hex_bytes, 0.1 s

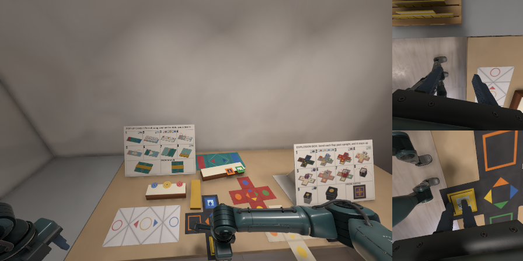R 79 610 201, 0 100 4, -5 -4 100, 18. L -397 489 126, 1 100 0, 20 -1 98, 65. Base. Camera 1431, 0 50 87, 100 0 0

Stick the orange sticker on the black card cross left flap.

7C188A7297B680B7F2CC7800800800800800800690800800800
